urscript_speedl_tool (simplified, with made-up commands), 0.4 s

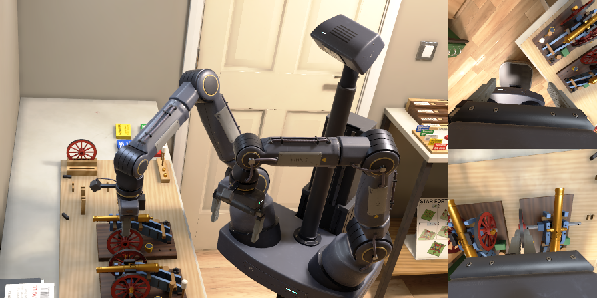R -117 1089 1356, 0 100 0, -21 0 98, 6. L 163 957 1254, 0 100 0, -84 0 55, 110. Base. Camera 1208, 7 50 86, 99 -14 0

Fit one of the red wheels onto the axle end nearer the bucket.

right: speedl(in_tool([0.000, 0.044, -0.001, 0.00, 0.00, 0.00]), a=5)
right: rq_move(255)
left: speedl(in_tool([0.000, 0.000, 0.000, 0.00, 0.00, 0.00]), a=5)
left: rq_move(0)
set_base([0.000, 0.000, 0.000])
